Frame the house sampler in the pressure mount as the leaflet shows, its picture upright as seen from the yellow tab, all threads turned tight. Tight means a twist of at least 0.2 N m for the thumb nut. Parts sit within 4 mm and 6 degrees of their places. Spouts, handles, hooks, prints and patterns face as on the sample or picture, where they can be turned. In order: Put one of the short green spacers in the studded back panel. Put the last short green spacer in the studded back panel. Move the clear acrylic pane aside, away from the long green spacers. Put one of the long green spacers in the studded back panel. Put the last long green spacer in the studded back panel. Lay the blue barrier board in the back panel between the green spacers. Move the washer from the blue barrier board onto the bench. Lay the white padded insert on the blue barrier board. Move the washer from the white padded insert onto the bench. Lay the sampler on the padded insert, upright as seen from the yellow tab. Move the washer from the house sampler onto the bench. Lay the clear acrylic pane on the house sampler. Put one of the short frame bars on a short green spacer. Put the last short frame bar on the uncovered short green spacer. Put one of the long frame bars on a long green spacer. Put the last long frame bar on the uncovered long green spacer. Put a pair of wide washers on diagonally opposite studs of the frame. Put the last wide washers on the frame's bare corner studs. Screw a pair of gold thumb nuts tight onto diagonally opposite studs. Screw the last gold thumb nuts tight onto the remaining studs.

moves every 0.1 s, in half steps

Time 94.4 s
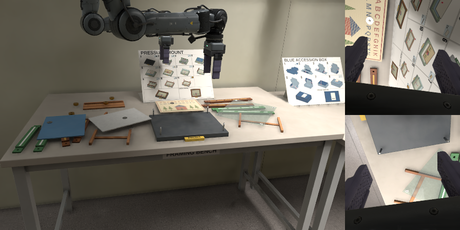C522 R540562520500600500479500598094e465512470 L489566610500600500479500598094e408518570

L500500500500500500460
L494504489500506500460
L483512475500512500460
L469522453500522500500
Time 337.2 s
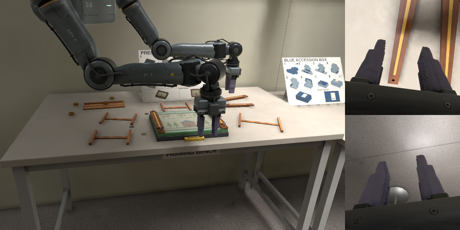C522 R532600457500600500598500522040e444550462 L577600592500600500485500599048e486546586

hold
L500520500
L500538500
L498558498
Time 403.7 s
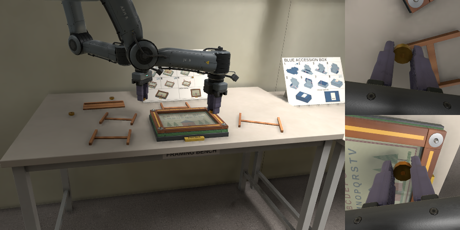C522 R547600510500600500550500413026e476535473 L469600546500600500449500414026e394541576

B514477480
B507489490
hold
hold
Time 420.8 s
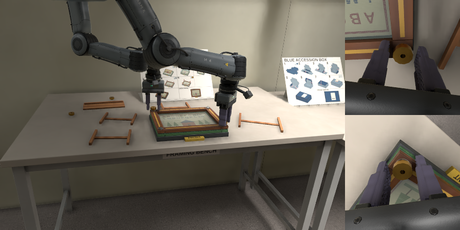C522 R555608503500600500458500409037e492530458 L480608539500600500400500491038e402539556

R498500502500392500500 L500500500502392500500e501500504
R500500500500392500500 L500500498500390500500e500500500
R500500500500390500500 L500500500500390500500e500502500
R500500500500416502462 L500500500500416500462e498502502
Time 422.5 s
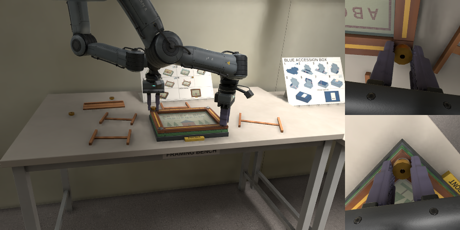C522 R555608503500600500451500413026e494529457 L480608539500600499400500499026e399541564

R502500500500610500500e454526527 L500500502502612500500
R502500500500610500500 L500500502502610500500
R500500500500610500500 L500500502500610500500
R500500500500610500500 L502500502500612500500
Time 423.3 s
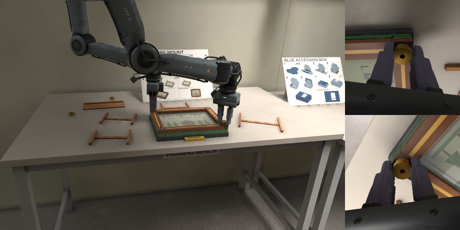C522 R555608503500600500420500560026e477537467 L480608539500600500512500599026e396541571

R502500500500608500500 L502500500500612500500
R502500500500610500500 L502500500500612500500
R502500500500610500500 L502500500500610500500
R502500500500610500500 L502502500500610500500
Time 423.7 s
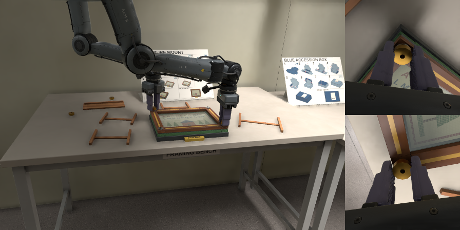C522 R555608503499600500493500600026e473538470 L480608539500600500583500556026e398541572

R502500500500608498500 L502502500500610500500
R502500500500608498500 L502502500500610500500
R502500500500610500500 L502502500500612500500
R502500500500610500500 L500502500500610500500
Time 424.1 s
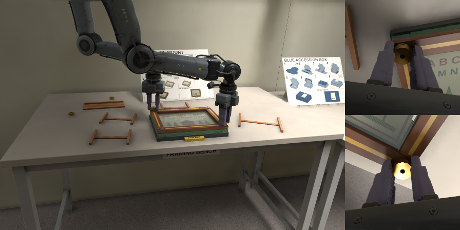C522 R555608503500600500571500571026e471538474 L480608539500600500597500475026e403541574

R502500500500608500500 L500502500500610500500
R502500500500608500500 L500502500500610500500
R502500498500610498500 L500502500500610500500
R502500498500610498500 L500502500500610500500e526494520
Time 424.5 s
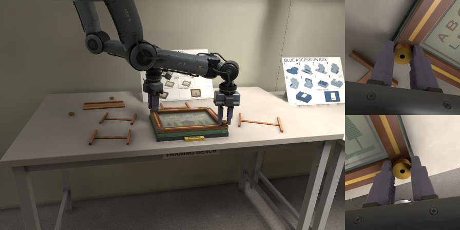C522 R555608503500600500600500494026e473536479 L480608539499600500545500411026e411539578

R502500500500610500500 L500502500500610500500e508498511
R502500500500608500500 L500502500500610498500e501500506
R502500500500608500500 L500502500500612500500e501500506
R502500500500610498500 L500502500500610500500e501500504
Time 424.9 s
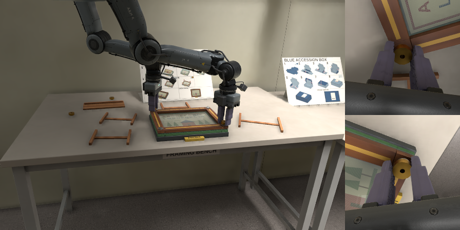C522 R555608503500600500561500421026e477533489 L480608539500600500462500408026e413539579

R502500500500610498500 L500502500500610500500e508498509
R502500500500608500500 L500502500500610500500e517496515
R502502500500584500500 L500502502500584500500
R502502500500540500500 L500502502500540500500
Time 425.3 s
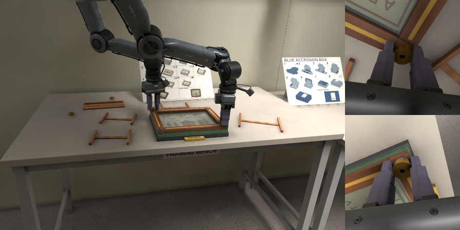C522 R555608503499600500496500400026e480528498 L480608539500600500412500453026e416538581

hold
hold
R502500500500498498512 L500502502500498500512
hold
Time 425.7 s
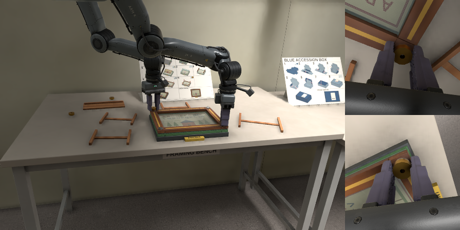C522 R555608503500600500495500400026e480527499 L480608539500600500411500455026e417538582

hold
hold
hold
hold
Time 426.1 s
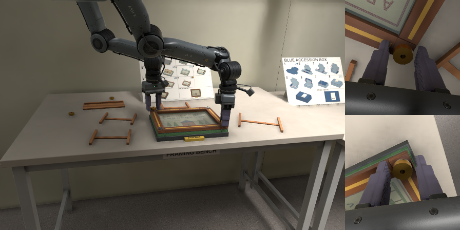C522 R555608503500600499495499400038e480528499 L480609539500600500411500454038e417538582

R500500500500492500500 L500498498500492500500
R500500500500452500500 L500498498500452500500
R500500498500410500500e487524460 L500500498500410500500e456514469
R498502498500392500500 L498502498500394500500
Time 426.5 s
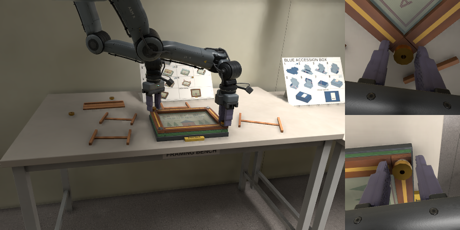C522 R555608503500600499541499409038e478530495 L480609539500600500441500419038e412539578

R498502498500390500500 L498500498500390500500
R500500502502390500500 L502500502500390500500
R500500502502390502500e483520450 L502500502502390500500
R500500500500392500500 L500500500502392500500
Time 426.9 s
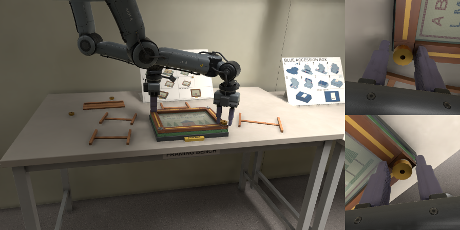C522 R555608503500600500596500471038e475535484 L480609539499600500522500403038e404541574

R500500498500392500500 L500500498500392498500
R500500500502392500500 L500500500500390498500
R500500502502392500500 L500500500502392500500
R502500500500390500500 L500500500502392500500
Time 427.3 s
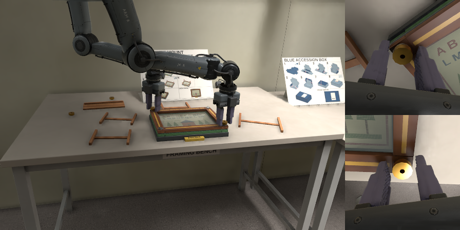C522 R555608503500600500585500553038e472537476 L480609539500600500588500452038e399541572

R500500500500390500500 L500500500500390500500
R500500500502392500500 L500500500500392500500
R500500500502392500500 L500500500500392500500
R500500500500392500500 L500500500502390500500
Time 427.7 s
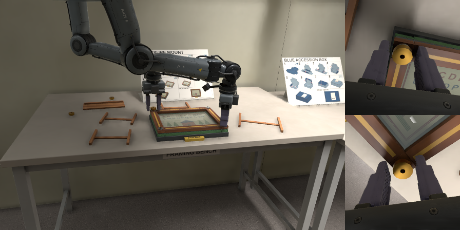C522 R555608503500600500516500599038e471538472 L480609539500600500594501535038e396541571

R502500500500392500500 L500500500502390500500
R502500500500390500500 L502500502500392500500
R500500502500390500500 L502500500500392500500
R500500500500392502500 L500500500500390500500
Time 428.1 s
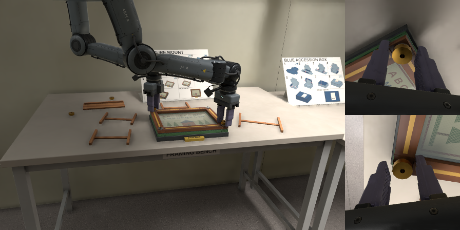C522 R555608503500600500436500577038e474538468 L480609539500600500536501593038e396541569

R500500500500392502500 L500500500500390500500e511498480
R500500500500390500500 L500500500502392500500
R500500498500390500500 L500500500502392500500
R500500500500392500500 L500500502500390500500
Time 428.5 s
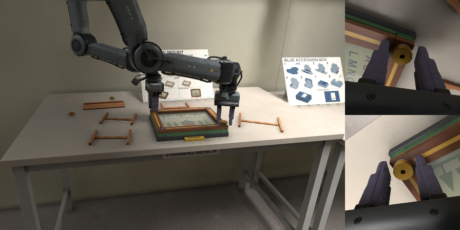C522 R555609503500600499400500503038e479536465 L480609539500600500453500589038e399541564

R500500502500392502500 L500498500500390500500
R502500500500390502500 L500500500500390500500e521492458
R500500500500390500500 L502500500500392500500e517492460
R500500500500392500500 L500500498500392502500e509496482
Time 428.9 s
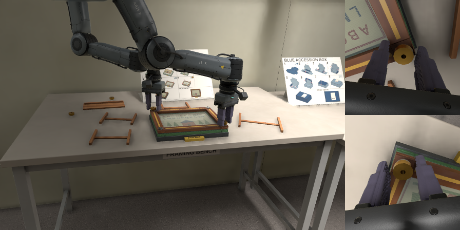C522 R555609503501600499432500427038e488533460 L480608538500600499403501523038e402539556

R498500502500392502500 L498502502502390502500e504500501
R500500502500392502500 L500500502502390500500e502500500
R502500498500392502500 L500500500500390500500e500500500
R500500498500390500500 L500500498500390500500e498500502
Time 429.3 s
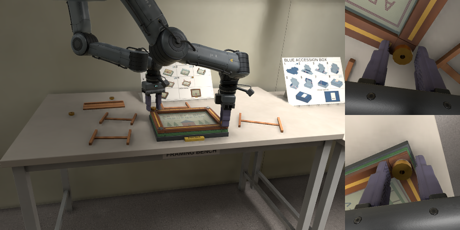C522 R555609503500600499510499400038e497527455 L480608539500600500418500442038e403539556

R500498500502398500462 L500500502500398500462e500500500
R500500500500438502500 L498500500500438500500
L500500498500480500500
R498500502500498500500
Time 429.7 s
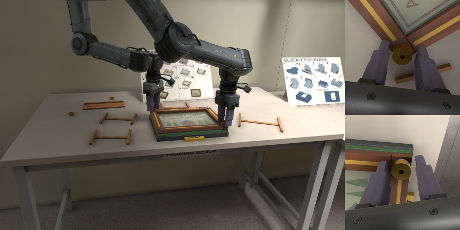C522 R555608503500600499547500411030e502523453 L480608539500600500446500416037e403539555

hold
hold
hold
hold
R500500498500508500500 L500500500500508500500
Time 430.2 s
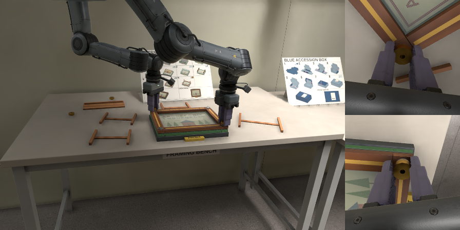C522 R555608503500600500546500411024e501523453 L480609539500600500446500416024e403539555

R500500498500546500500 L500500500500546500500
R500500500500588500500 L500500500500588500500
R500500500500606500500 L500500502500606500500
R500500500500608500500e463528521 L500500502500608500500
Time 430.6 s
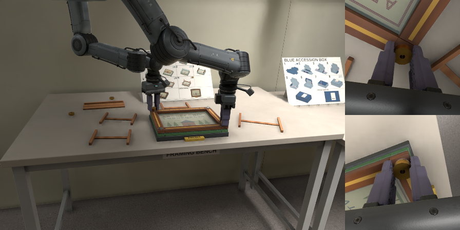C522 R555608503500600500492500400024e498526455 L480609539500600500410500457024e401540561

R500500500500608500500 L500500500500610500500
R500500500500608500500 L500500500500610500500
R500500500500608500500 L500500500500610500500
R500500500500610500500 L500500500500610500500
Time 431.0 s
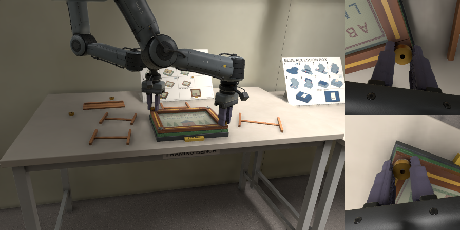C522 R555609503500600500428500431024e489532460 L480609539500600500404500529024e397541567

R500500500500610500500 L500500500500608500500
R500500500500608500500 L500500500500608500500
R500500500500608500500 L500500500500610500500
R500500500500608500500 L500500500500608500500
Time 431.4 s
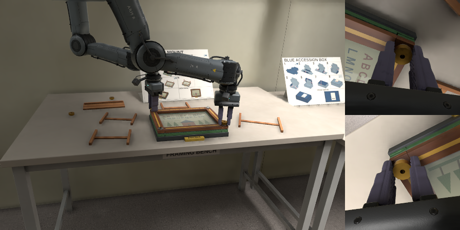C522 R555609503500600500402500518024e480536465 L480609539500600500467500594024e396541570

R502500500500608500500 L500500500500608500500
R502500500500608500500 L500500500500608500500
R502500500500608500500 L500500500500608500500
R502500500500608500500 L500500500500608500500
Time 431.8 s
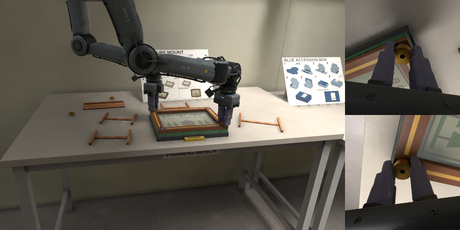C522 R555609503499600500448500585024e474538468 L480609539500600500548500587024e397541572

R502500500500608500500 L500500500500608500500
R502500500500608500500 L500500500500608500500
R502500500500608500500 L500500500500608500500
R502500500500608500500 L500500500500606500500
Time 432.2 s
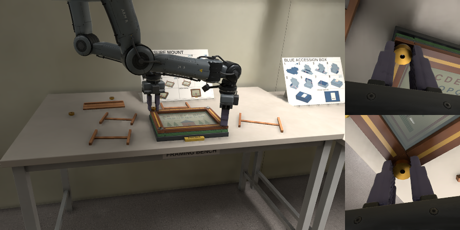C522 R555609503500600500529500596024e471538471 L480609539500600500598500522024e400541573

R502500500500608500500 L500500500500606500500e535496514
R502500500500608500500 L500500500500608500500
R502500500500606500500 L500500500500608500500
R502500498500608500500 L500500500500608500500
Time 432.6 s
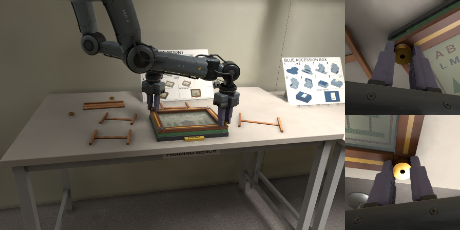C522 R555609503500600500590500543024e472538476 L480609539500600500582500443024e408540576

R502500498500608500500 L500502500500608500500e537490526
R502500498500608500500 L500502500500608500500e526492520
R502500498500608500500 L500502500500608500500e512496512
R502500498500610500500 L500502500500610500500e503500506
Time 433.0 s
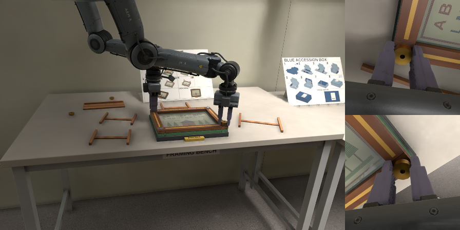C522 R555609503500600500593500463024e474535483 L480609539500600500514500401025e414538580

R502500500500610500500 L500502500500612500500e501500504
R502500502500602500500 L500500500500604500500e500500502
R502500500498564500500 L502500500500564500500
R502500500498522500500
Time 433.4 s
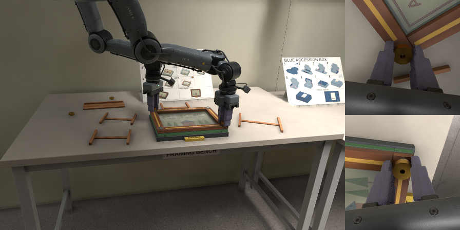C522 R555609503500600500547500412025e477532491 L480609539500600500447500415026e414538581

hold
hold
R502500500500528498500 L500500500500528500500e493502497
R502500500500552498500 L500500500500552500500e491502498
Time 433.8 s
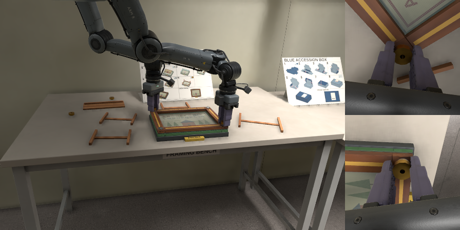C522 R555609503500600500543500410024e478531493 L480609539500600500443500418025e414538580

R500500500500538500500 L500500500500538500500
L502500500500516500500
hold
hold
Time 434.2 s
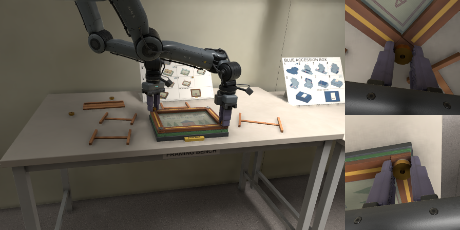C522 R555609503500600500522500403025e478530495 L480609539500600500427500432025e414538580

R500500500500530500500 L502500500500530498500e510498512
R500500500500554500500 L500500500500554498500
R500500500500540500500 L500500502500540500500
hold
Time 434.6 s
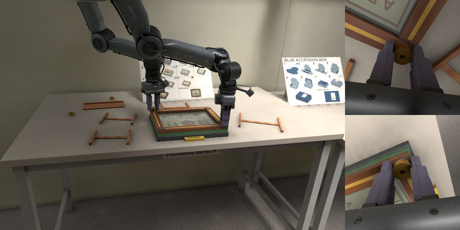C522 R555609503500600500497500400026e479528498 L480609539500600500412500453026e417537583

hold
R500500500500502500514 L500500500500502500514
hold
hold
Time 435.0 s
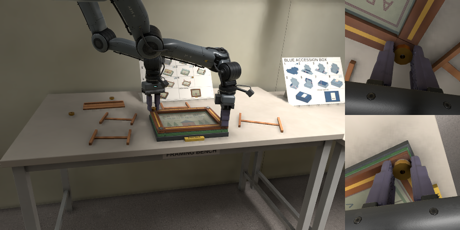C522 R555609503500600500496500400026e479528498 L480609539500600500411500454028e417537584

hold
hold
hold
hold
hold
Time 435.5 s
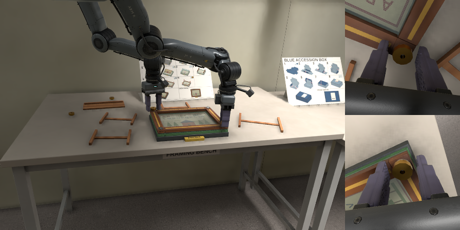C522 R555609503500600500496500400040e479528498 L480609539500600500411500454040e417537584

R500494500 L500496500
R500484500e502482502 L500484500e500484498
R500470500e502464502 L500470500e500466500
R502456500e500458500 L502456500e499458496
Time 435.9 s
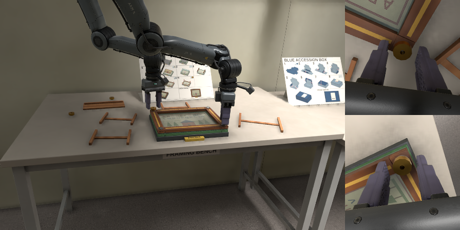C522 R555605503500600500496500400040e479524499 L480605539500600500411500454040e417534583

R500448500e502458500 L500448500e498460488
R500452498e502458500 L500452498e499460492
R500458500e502460500 L500458502e500460498
R500460500e500460500 L500460502e502460500
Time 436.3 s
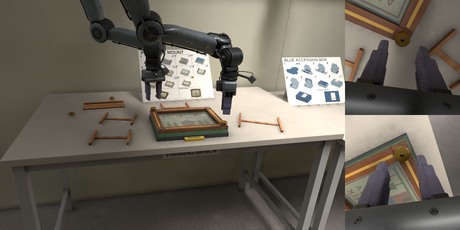C522 R555594503500600500496500400040e479515499 L480594539500600500411500454040e417525582

R500460500e500460500 L500460500e502460500
R500464500e500460500 L500464500e500460502
R500470500e500460500 L500470500e501460508
R498482500e500468500 L500482500e502466512
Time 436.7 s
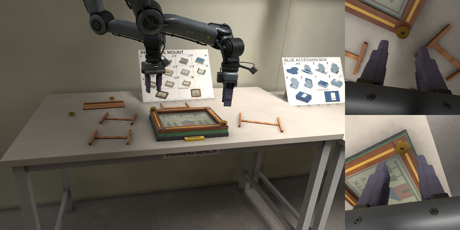C522 R555586503500600500496500400040e479506499 L480586539500600500411500454040e417516582

hold
L498500500
R500500500
hold
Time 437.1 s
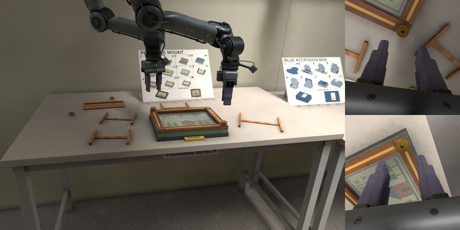C522 R555586503500600500496500400040e479504499 L480586539500600500411500454040e417514583

hold
R497500492500490500500 L498502509500486500507
R491500483500480500500 L493504520500468500500
R485500474500470500500 L489508530500452500500
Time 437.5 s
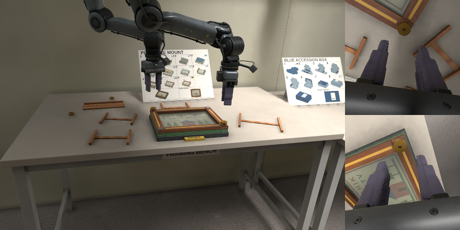C522 R554586501500600500503500400040e478506497 L479586541500600500417500444040e415514584

R482498469500460500500 L489510539500440500500
R479498461500454500500 L490512543500434500500
R476500460500450500500 L490512543500432500500e451508501
R476500458500450500500 L488510543500432500500
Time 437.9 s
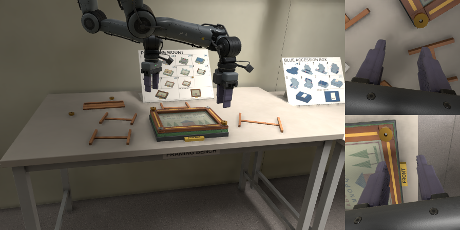C522 R550585493500600500537500407040e472511489 L477588550500600500454500411047e405516585

R476500458500450500500e467524443 L485510541500432500500
R478500457500450500500 L490510543502432500500
R476500458500450500500 L490512543502434500500
R476500460500450500500 L490512543500434500500
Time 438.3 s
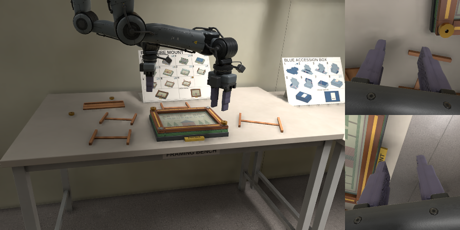C522 R544585484500600500570500428040e464516477 L474591560500600500505500400047e396517585

R476500460500450500500 L488512543500432500500
R476500460500450500500 L488512543502432500500
R478500459500450500500 L488512543502432500500
R478500459500450500500 L490512543500434498500
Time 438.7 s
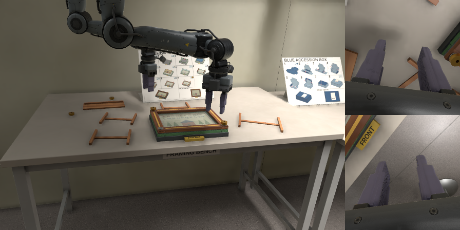C522 R539585475500600500592500461040e456517470 L471594569499600500555500417047e389517584

R476500458500450500500 L490512543500434498500
R476500458500450500500 L488512545500432500500e474500482
R476500460500450500500 L488512543500432500500e478500480
R476500460500450500500 L489510541502432500500e483500483
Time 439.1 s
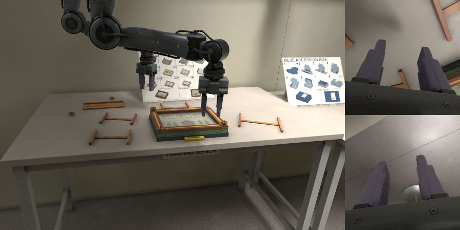C522 R534585465500600500600500499040e448518466 L468597579500600499590500456047e384517580

R476500460500450500500 L490510543502432500500
R479500461500454500500 L488512543500434500500
R481500465500458500500 L489512541500438500500
R487500474500468500500 L492508532502452500500
